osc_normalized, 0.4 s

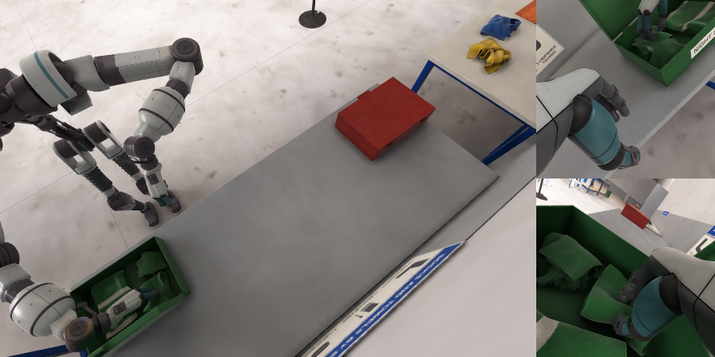R 831 15 855, -1 29 -96, -3 96 29, 22, tips 21 33 154, 30 74 156, 6 78 155. L 529 289 991, -10 4 -99, -97 22 10, 55, tips 21 -20 153, 30 -96 154, 6 -96 154. Base. Camera 1156 489 1988, -39 18 -90, 55 83 -7

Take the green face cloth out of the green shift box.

[-0.006, 0.025, -0.001, 0.000, 0.000, 0.000, 0.95, 0.000, -0.012, -0.001, 0.001, -0.027, 0.000, 0.000, -0.035, 0.002, 0.000, 0.000, 0.000, 0.000, 0.000, 0.000, 0.07, 0.000, 0.000, 0.000, 0.000, 0.000, 0.000, 0.000, 0.000, 0.000, 0.000, 0.000, 0.000]
